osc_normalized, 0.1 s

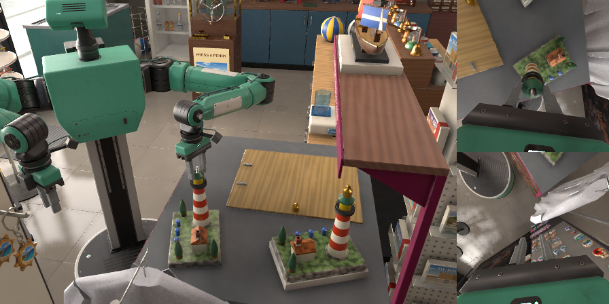R 630 -199 337, 0 1 -100, 88 48 1, 28. L 524 223 241, 7 3 -100, 44 -90 0, 44. Base. Camera 1501 -85 954, -78 33 -53, 41 91 -2

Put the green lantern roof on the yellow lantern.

[0.000, 0.000, 0.000, 0.000, 0.000, 0.000, 0.49, 0.000, 0.000, 0.000, 0.000, 0.000, 0.000, -0.01, 0.000, 0.000, 0.000]
